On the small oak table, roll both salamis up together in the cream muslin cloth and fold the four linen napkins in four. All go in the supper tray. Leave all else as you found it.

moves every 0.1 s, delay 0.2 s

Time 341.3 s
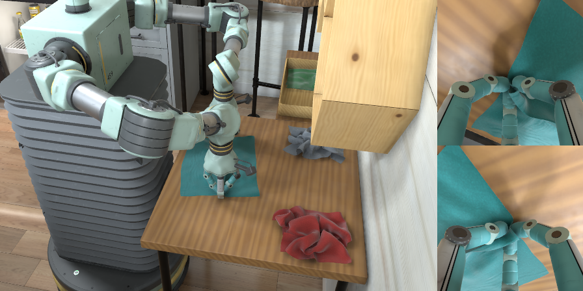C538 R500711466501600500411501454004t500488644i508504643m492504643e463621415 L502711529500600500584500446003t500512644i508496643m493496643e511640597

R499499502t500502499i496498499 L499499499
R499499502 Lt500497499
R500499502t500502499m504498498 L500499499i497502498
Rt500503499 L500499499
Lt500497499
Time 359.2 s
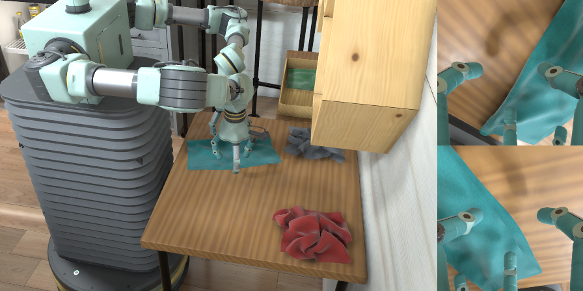C538 R510706493500600500417500444075t500455647i539522647m461523647e479613439 L507706530500600500590500456074t500545646i539477646m461477647e510643600

R499508500 L497508498
R499506500 L498506499
R499504500 L499504500
R499504500 L499504500
hold
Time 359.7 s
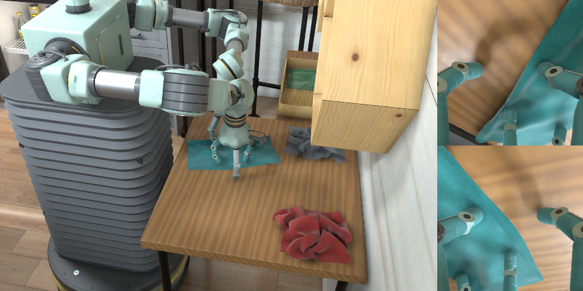C538 R510710493499600499418499443075t500455647i539522647m461523647e480616440 L506710529500600500590500457074t500545646i539477646m461477647e509646599

Ri499500500m500499500
Rt500504499i495497499m505497499 L500501500t500496500i495503500m505503500
R499502501t500508499i490495499m510494499 L500501499t500492499i491506499m509505499
Rt500510499i489493498m512493498 Lt500491499i488507498m512507498
R499501502t500509499i490494498m511494498 L500501499t500491499i489506498m512506498
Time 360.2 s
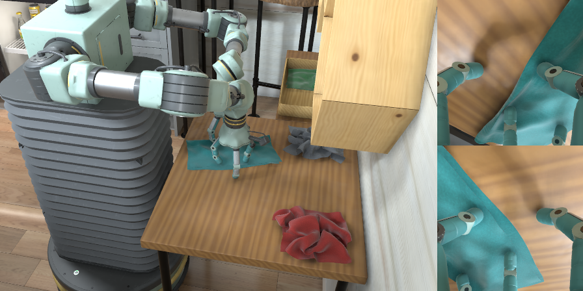C538 R510710493500600500418499443071t500456646i537521646m462522646e480616440 L506711529500600500590500457071t500544646i538478646m462478646e509647599

Rt500509499i492495498m511495498 L499500499t500491499i491505498m511505498
R498501502t500509499i493496499m508496499 L499500499t500491499i493504499m508504499
Rt500508499m506497499 L498500499m506503499
R497500501500500500500t500507500i496498500m504497500 L499500499t500494499i496502500
R498500501t500504500m502499500 Lt500496500i499501501m501501501
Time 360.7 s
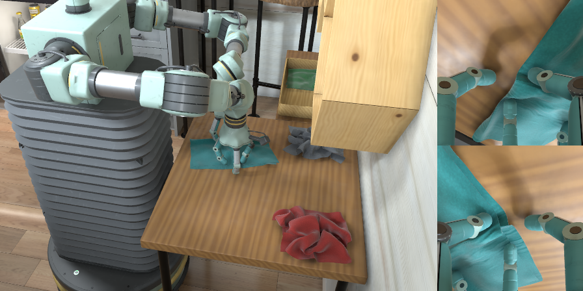C538 R510711494500600500418500443044t500467645i525514644m476514644e480617441 L506711528500600500590500457043t500533645i524486644m476486644e509647598

R498500501t500503500m501499501 L499499499t500496500i499501501m501501501
R498500501t500502500i500500501m500500501 L499499498i500500501
R498500501t500501500i501501501m499501501 Lm500500501
R498500501t500500501i502501501m498501501 Lt500499501i501499501
Ri502501501 Lm499499501
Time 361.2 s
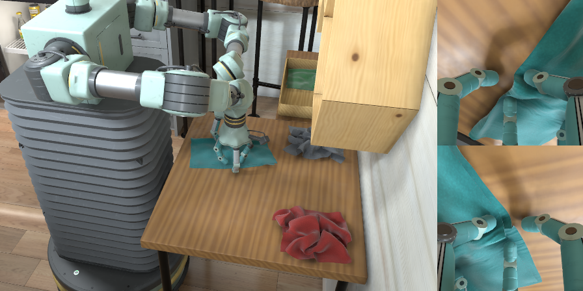C538 R510711495500600500418500443035t500472645i521512644m479512644e480617441 L506711528500600500590500457035t500528645i521488645m479488645e509647597

Lm498499501
Rm498501501
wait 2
R498501501t500499501m498501501 Li501500501
Rt500498501i501501501 L499501499
R498501502t500502500i497498500m502498500 Lt500501501i501499501m497499502
Rt500505499i492495498m507496498 L499501498t500499501i499500500m499500501
R498501502t500507498i490494496m509495497 L499501498t500498500i496502499m502502500
R498501502t500506498i492495496m508495497 L499501498499500500500t500494498i491505497m507504498
R498500501501500501500t500505499i494497498m506496498 Lt500493497i489507495m510506496
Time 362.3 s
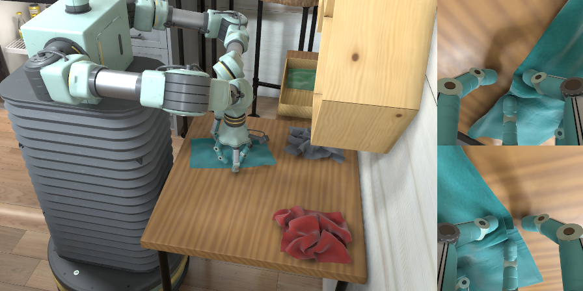C538 R510711495500600500418500443029t500476645i519511645m481511645e480617442 L506711527500600500590500457036t500526646i523487646m478487646e510647597

R498500501 L499501499t500493498i491505497
R498499501t500503500 L499500499499500500500i494503498
R498499501501500500500t500503500i498499500m502499500 L499499499m503502499
R498499502t500503500i498498500m502499500 L499499499499500500500t500497500i498501500m503502500
R499500502502500500500t500503500i497498500m502499500 L499499499499500500500t500497500i498501500
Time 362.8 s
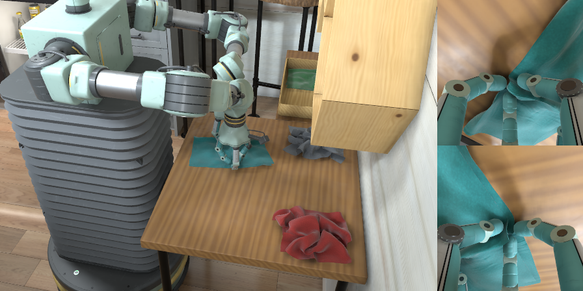C538 R509711496500600501418500443014t500482644i512507642m489506642e480617442 L506711526500600499590499457015t500518644i511493642m488492642e509647597

Rt500503500m503499500 L499499499498500500500i498502500
R499500501502500500500t500503499i497498499 L499499499t500496499i497502499m503502499
Ri497498499m503498500 L499499499498500500500m503502499
R498499501502500500500t500503499i497498499 Lt500496499i497501499m503502499
R499499502 L499499499498500500500i497501499m503502499
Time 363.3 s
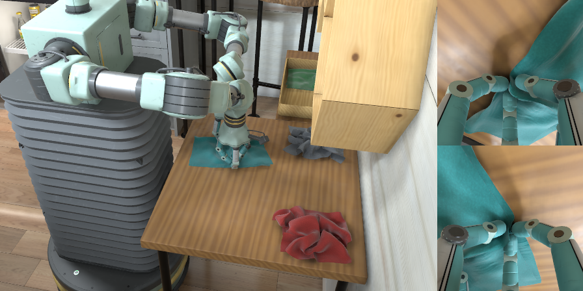C538 R509711497500600503418501443008t500486644i510506643m492505642e480618441 L506711526500600497590499457009t500515644i509495642m489494643e509648598

R499499502502500500500i497498499m502498499 L499499499498500499500m503502499
R499499502502500500500t500503500m503498499 L499499499498500499500t500498499i498501499m503502499
R499499502502500500500 L499499499498500499500m503502499
R499499501503500500500 L499499499497500500500t500498500i498501500
R499499501t500503499i496498499m504497498
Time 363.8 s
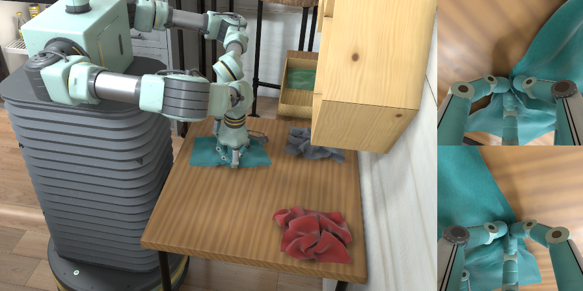C538 R509711497500600505418503443005t500487644i508505643m492505643e480619440 L506711525501600494590497457006t500513644i508496642m491495643e509649599

R499499501502500501500 L500499499498500500500m503502499
Rt500503499 Lt500497499i497502499m504502499
Rt500504499
Rm504497498 Lt500496499i496502499
Ri496498498
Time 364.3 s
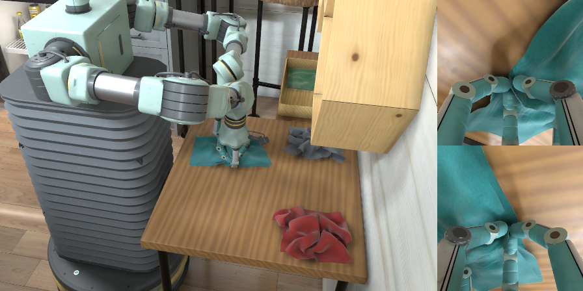C538 R509711498499600508418504443004t500488644i507504643m493505643e479619439 L506711525501600491590496457005t500513644i507496643m491495643e508650600

Ri497497498m505497498 Lm504503498
Rt500504499 Lt500496498i496503498m505503498
Li495503498
Ri497497498 Lt500495498
Rt500505498m505496497
Lm506503497
R499500500500499500500t500508496i492495495m510493494 L499499500500499500500t500491496i491505494m510506494
R498498500500498500500t500509495i491494494m511493493 L499497500500498500500t500490495i489506493m511507493
R498496500t500510495 L499496500m512507493
R499494500500498500500i491494495 L499494500
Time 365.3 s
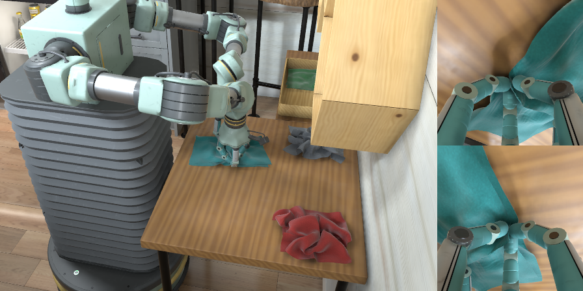C538 R509711498499600508418504443002t500489645i506504643m493505644e479619439 L506711525501600491591496458003t500512645i507496644m492495644e508650600

R499492500 L499492500
R499490500 L498490500
R499488500m511492493 L498488500
R499487500 L499487500
R499485500 L499485500
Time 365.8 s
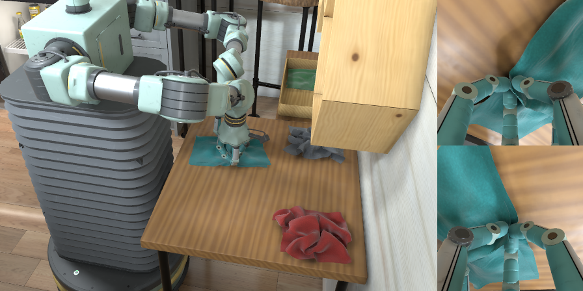C538 R509709498498600508419504441001t500489645i505503643m494505644e479618438 L506709525501600491591496459003t500511645i507496644m492495644e509649600

R499484500 L499484500
R499486500 L499486500
R499490500 L499490500
hold
R499498500
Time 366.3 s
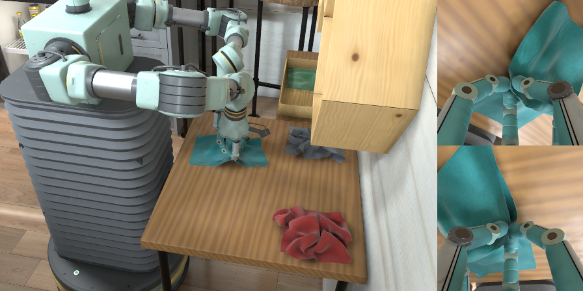C538 R509704498499600508419504441001t500489645i505503643m494505644e478614438 L506703525501600491591496459003t500511645i507496644m492495644e509645600

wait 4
R499499501
hold
hold
R500489500500501499500 L501489500500500499500
R501480500500501498500 L502480501500500498500
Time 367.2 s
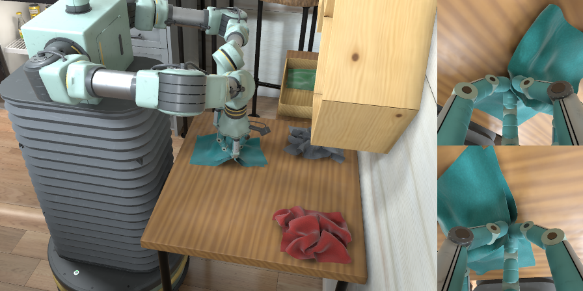C538 R509703498498600508419504441001t500489645i505503643m494505644e478614438 L506703525501600491591496459003t500511645i507496644m492495644e510644600

R503471500500502496500 L504472501500501497500
R503470501500502496500 L505471501501502496500
R503472501501503495500 L506472501501503495500
R504474502501503495500e495482499 L507473502501503495500
R504476502501504494500 L507475503500503494500
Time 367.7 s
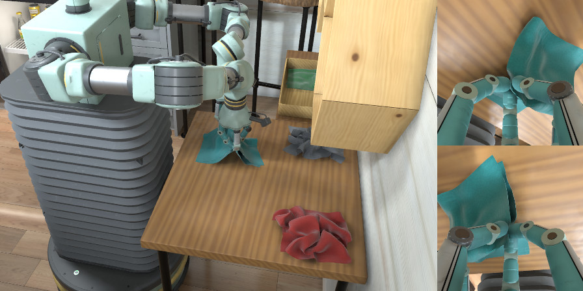C538 R510695498502600508418507443001t500489645i505503643m494505644e477609437 L508695525504600492591493458002t500511645i507496644m492495644e510639600

R505476503500504493500 L508476503500504494500
R504478505500505492500 L509478504500505492500
R505478506500506491500 L511478505501505491500
R506480506500507491500 L512480507501506490500
R506481507500507490500t500511495 L513481507500506490500
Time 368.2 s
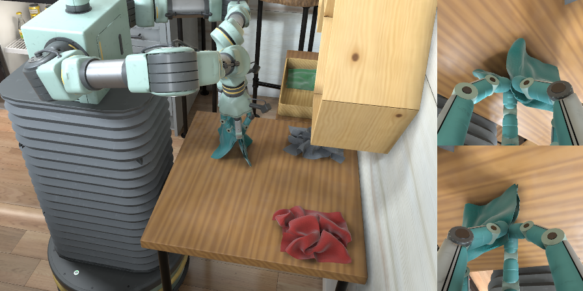C538 R513685499512599509416515448001t500489645i505503643m494505644e475602437 L512685526512599491587485453002t500511645i506496644m492496644e511631601

R505484507500507490500 L512484507500506490500
R505486507500507490500 L511486507500506490500
R504489507500506491500 L510489506500506491500
R504490506500506491500i490494493m512492492 L510490506499505491500
R504491506500506492500 L509492505499505492500
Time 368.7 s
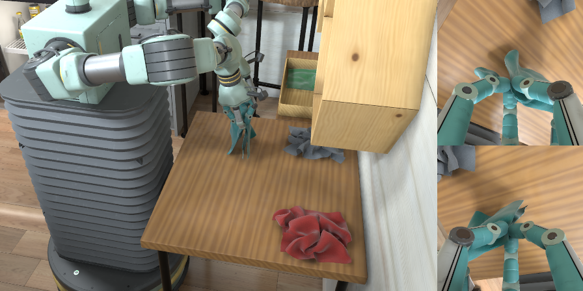C538 R516679502526596506414526456001t500489646i505503643m494505644e474597438 L517678529525596490580473446002t500511645i506496644m492496644e510624604

R504492505500506492500 L509492505499505492500
R503493506499505492500 L508493505499505492500
R503494505499505492500 L508494505499505492500
R503495505499505492500 L507495505499504492500
R503496505499505493500 L507495504499504493500
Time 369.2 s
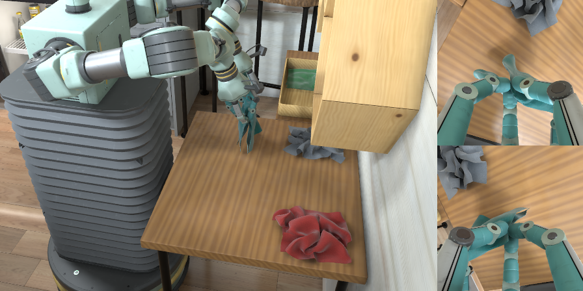C538 R518676504537593503414536463000t500489646i505503643m494505644e474594441 L522676531535593486572464441002t500511644i506496644m492495644e509622608

R503497505499505493500 L507496504499504493500
R502497505499505494500 L507497504499504494500
R501497503499503495500
R500498502 L501499501500502498500
L499499500500501499500
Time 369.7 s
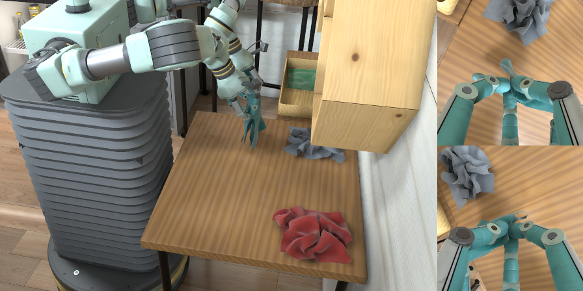C538 R520674506546589499416543468000t500489646i505503643m494505644e475592445 L526674533543589483565456438002t500511644i506496644m492495644e508621612

hold
hold
hold
L499498500
hold
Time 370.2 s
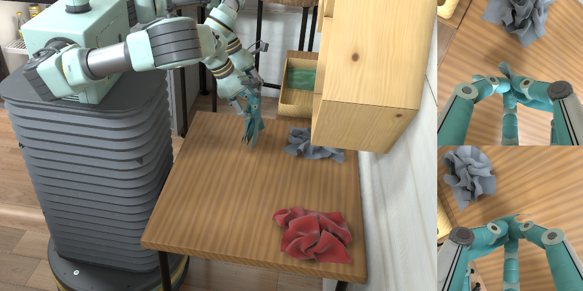C538 R521674506548588498416545468000t500489646i505503643m494505644e476592446 L526674533544588482563455437002t500511644i506496644m492495644e508622613

B500504500
B500512500
B500524500
B500537500
B500548500
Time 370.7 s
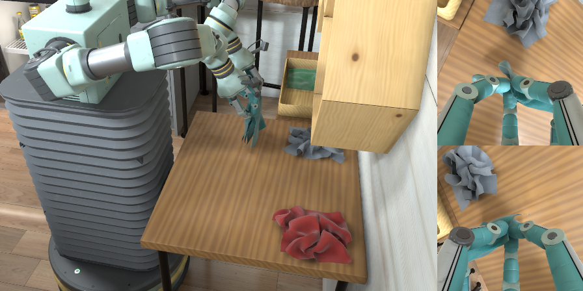C538 R521674508548588499416545469000t500489646i505503643m494505644e476592448 L526674535544588482563456437002t500511644i506496644m492495644e508622615

B500557500
B500563500
B500567500
B500567500
B500566500
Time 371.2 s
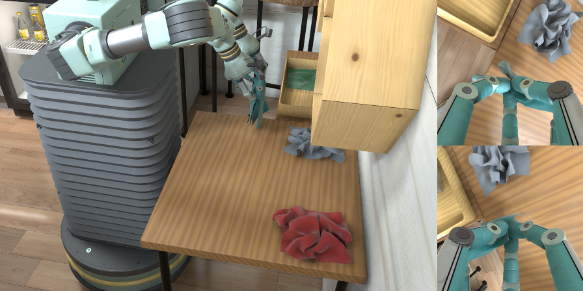C538 R527674535548588498416545468000t500489646i505503643m494505644e481592472 L532674561544588482563455437002t500511644i506496644m492495644e513622638

B500562500
B500556500
B500547501
B500537501
B500525500
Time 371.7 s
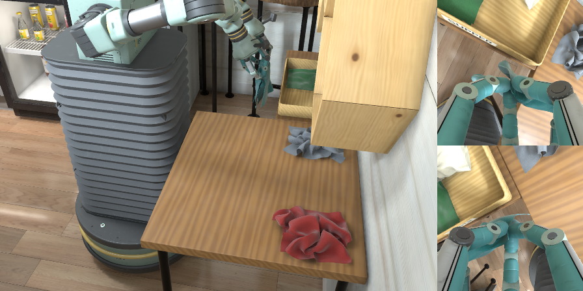C538 R534674566548588498416544468000t500489646i505503643m494505644e488592503 L539674592544588482563455437002t500511644i506496644m492495644e520622669

B500512499
hold
hold
hold
hold
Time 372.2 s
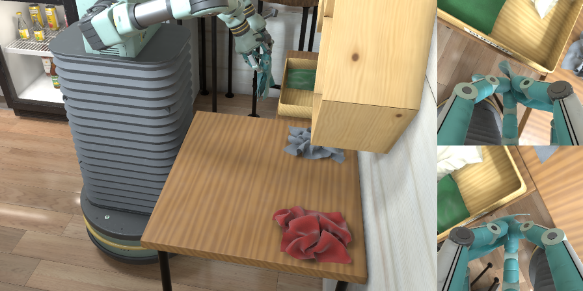C538 R535674574548588498416545468000t500489646i505503643m494505644e490592513 L541674600544588482563455437002t500511644i506496644m492495644e523621680

hold
L499499501
hold
hold
hold
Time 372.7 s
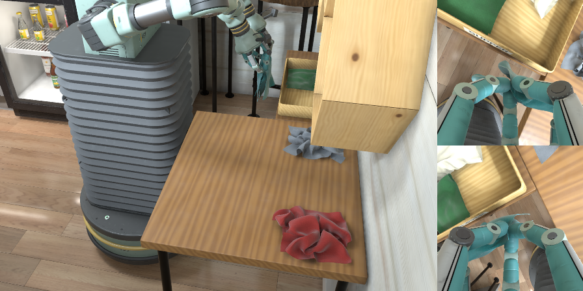C538 R536674574548588498416545468000t500489646i505503643m494505644e490592514 L541674600544588482563455437002t500511644i506496644m492495644e523622680

hold
hold
R500505503500500499500 L500505503500500499500
R501511506 L501511506500499498500
R502516508499501498500 L502517509
R503517508499501498500 L503517509500499498500
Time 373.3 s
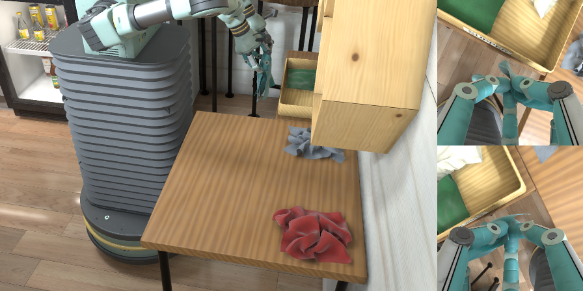C538 R536674574548588498416545469000t500489646i505503643m494505644e491592514 L541674600544588482563455437002t500511644i506496644m492495644e523622680

R504516507498501497500 L504516509501500497500
R504515506 L505515507
R505513505499500497500 L505513506500500497500
R505512504 L506511504
R507510503500500497500 L508510503500500497500
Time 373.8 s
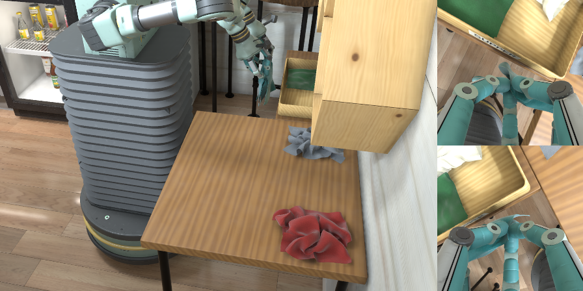C538 R537681577550586496417547468000t500489646i505503643m494505644e494597519 L543682604547587483562454437002t500511644i506496644m492495644e522626683

R510508502 L510508501500500497500
R514507500499500497500 L514507500500500497500
R517506499499500497500 L517506499499500497500
R519506498499500497500 L520506498499500497500
R521505497500500497500 L521505498499500497500
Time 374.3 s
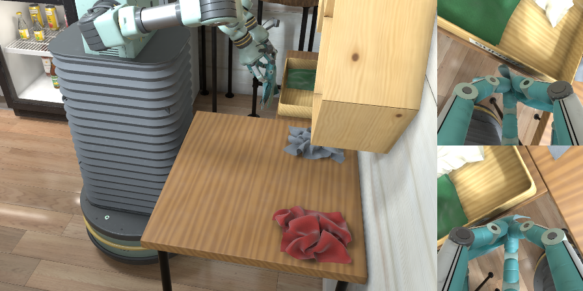C538 R541686578553585496419549468000t500489646i505503643m494505644e497601521 L547686605550585482561451437002t500511644i506496644m493495644e521630685

R522505496t500511494 L522504497
R522504495500500498500 L521504496500500498500
R521504495 L521504495
R520504495 L520503495
R520503496e503508504 L520503495
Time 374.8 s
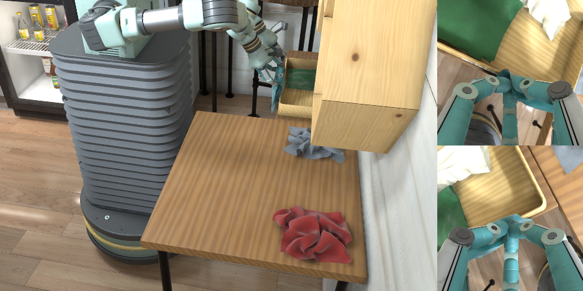C538 R550689577556583495420551468000t500489646i505503643m494505644e498605522 L556689604553583482559449438002t500511644i506496644m493495644e521633684

R520503496 L520503495
R520502495 L520503495
R520503495 L520502495
R520503495 L520502495
R520503495 L520502495
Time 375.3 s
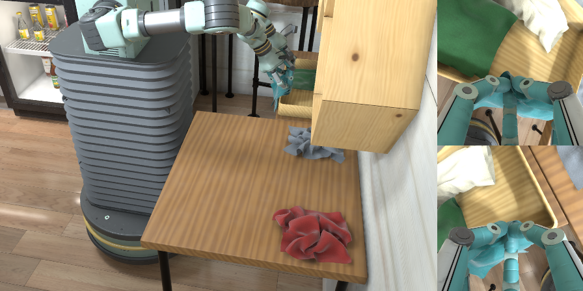C538 R559691575556583495421552468000t500489646i505503643m494505644e499608523 L565691602553583482559448438002t500511644i506496644m493495644e522635682

R520502495 L520503495
R519503495 L519503496
R518504496 L518504496
R517505496500500500500 L517505496
R517506496 L517506496501500500500
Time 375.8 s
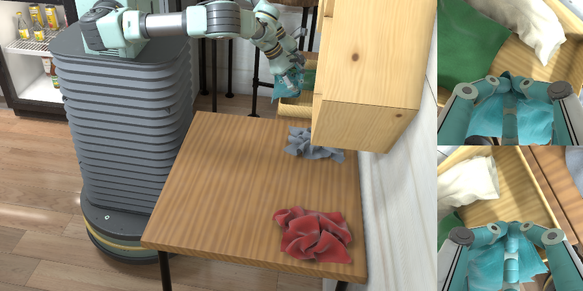C538 R567692573556583495421552468000t500489646i505503643m494505644e500612524 L573692600553583482559448438002t500511644i506496644m493495644e523636678

R517507496499501501500 L517507496501499501500
R516507496 L516507495
R516507496499500502500 L516507496501500502500
R514508496500500502500 L515507496501500501500
R513508496500500502500 L514507496501500501500
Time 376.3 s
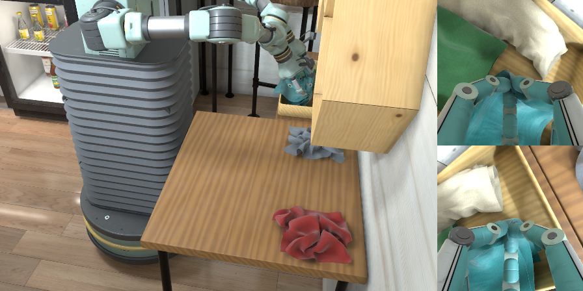C538 R575696572555583494420550468000t500489646i505503643m494505644e501616527 L581696599552583483560450438002t500511644i506496644m493495644e524638674

R512508497 L512508497501500501500
R512508497500500502500 L512508497501500502500
R511507497 L511508497
R510507497501500502500 L511507497500500502500
R509508497501500502500 L509507497500500502500
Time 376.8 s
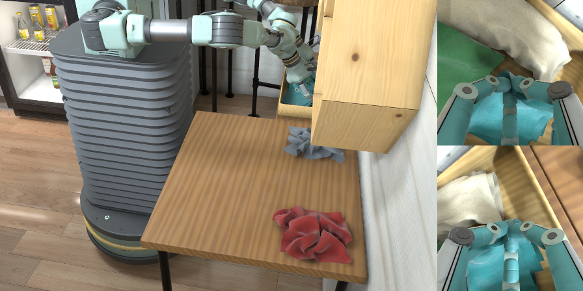C538 R581699570553585493418548468000t500489646i505503643m494505644e502622530 L587700597550585484561452437002t500511644i506496644m493495644e525640669

R509508497501500502500 L509507497500500502500
R508508497501500502500 L508508498501500502500
R507507498500500502500 L507508498501500502500
R504505498 L505505499
hold
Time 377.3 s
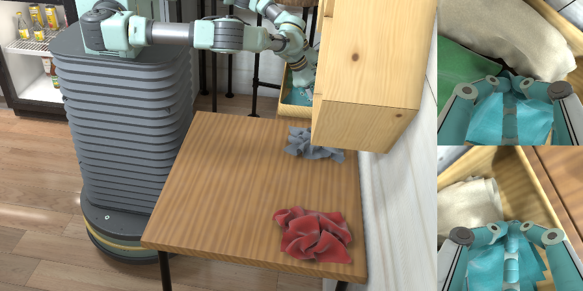C538 R586703569550587494417546468000t500489646i505503643m494505644e503627533 L592703596548587484562454437002t500511644i506496644m493495644e525642664

R499500499
hold
L498498499
hold
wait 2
R498497499 L498498499
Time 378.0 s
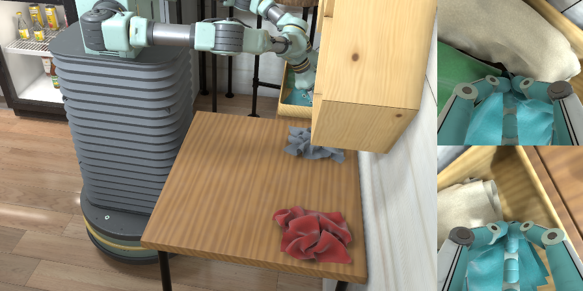C538 R587705569549587494416544468000t500489646i505503643m494505644e503629535 L593705596547587485563455436002t500511644i506496644m493495644e525643662

hold
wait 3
R501498499500500499500 L502498499500500499500
R504498499499500497500 L504497499500500497500
R506498499498500496500 L506497498501500496500
R506498499498500496500 L506497499501500496500
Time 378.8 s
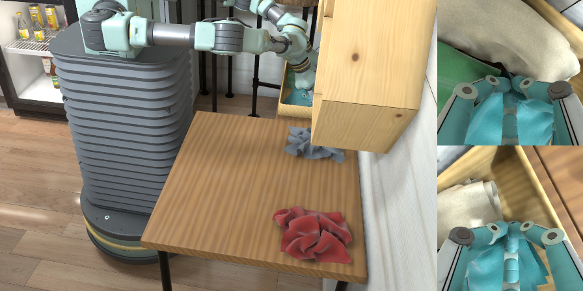C538 R588705569549587494416545468000t500489646i505503643m494505644e503629535 L593705596547587485563455436002t500511644i506496644m493495644e525643662

R506497499498501496500 L506497499500499496500
R505496499499500496500 L505497500500499496500
R503496500499500496500 L503497499499499496500
Ri490494494m511492493 L502497499500500496500
R501496499499500497500t500510495i491495495m510492494 L501496500
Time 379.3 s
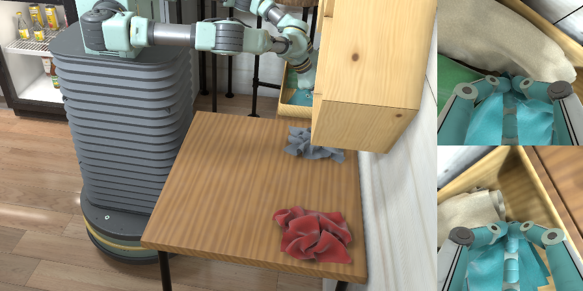C538 R591704569553584492419548467000t500489646i505503643m494505644e503630537 L596704595552584485561452437002t500511644i506496644m493495644e526643661

R500496499500500497500m510493494 L501496500500500497500t500491496
R501496499500500497500t500507497i495497497m506495496 L501495500499500497500t500494497i493504496m507505496
R501496499500500497500t500500499i503502501m498500500 L501495499499500496500t500501500i502500500m499500500
R502495499499500496500t500496501i508505503m493503502 L502495499499500496500t500505502i507497503m494497503
R502495499499500495500t500494501i509506503m492504502 L503495499499500495500t500507502i510495503m491496503
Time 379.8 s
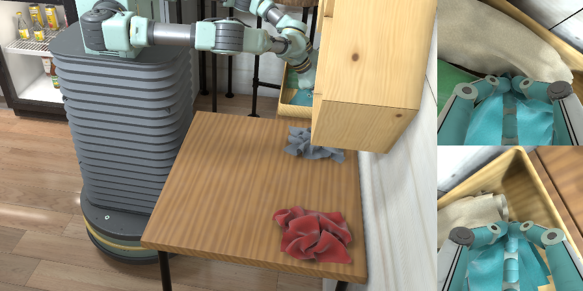C538 R592703569557582491421551467001t500489646i505503644m494505645e503629536 L598703595555582485559449437002t500511645i506496644m493495644e525644662

R504494499499500494500t500493501i509505503m492504502 L505494500499500495500t500507502m491496503
R504494498499501494500i505503501 L506494500499500494500
R505493498499501494500i503502500 L506493499499500494500t500502500m498498500
R506493498499500493500m498501500 L506493499499500493500t500501500m499499500
R506493498498500493500 L507492499498500493500i501499500
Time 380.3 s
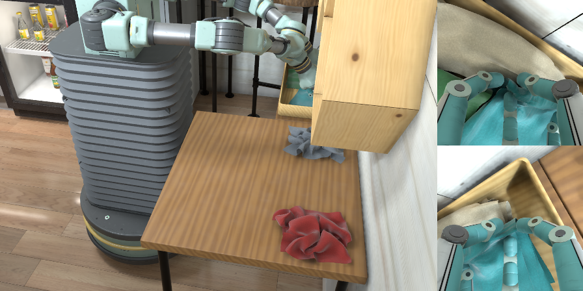C538 R594701568562578490425556466020t500482647i515509647m485509647e503629536 L600702595561578484555444438021t500519647i516491647m484491647e525644663

R507493497498500492500 L507492499498500492500
R506492497498500492500 L507492498498500491500
R506491497499500491500t500499500i501500500m499500500 L507491498499500491500t500501500
R505490497499500492500 L506491499499500493500i501500500
R503490498499500494500 L504490499499500494500m499499500
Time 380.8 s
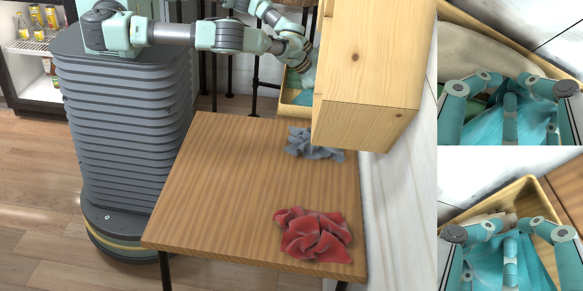C538 R598699567570570488431563465022t500481647i516510646m483510647e503629537 L603699595569570482548437440023t500519647i517490647m483490647e525646664

R499490498t500499500i501501500 L500490500
R494490499t500499500i501501500m499501500 L495490501t500501500i501499500
R489490500t500499500e499490496 L490490503
R485490501t500498500i502501500m498501500e500488496 L486490504t500502500i502499500m499500500
R482491501e499487494 L483491504
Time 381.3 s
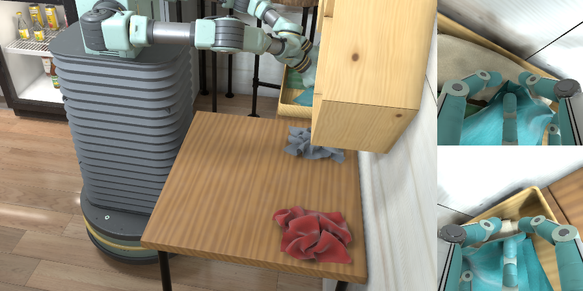C538 R599695567574566487435567464025t500480647i518510646m482510647e503627535 L605696595573566481544433440025t500521647i518490647m482489647e524646665

R481493501t500498500m498501500 L482493505t500502500i502499500m498499500e500491510
R480495501 L481494505e501487509
R480496501t500498500i502501500m498501500 L482495506t500502500i502499500m498499500e500486510
R480496501501500501500 L481495506500500501500e500487509
R480496502501500502500t500498500i502501500m498501500 L481497506500500502500t500502500i502499500m498499500
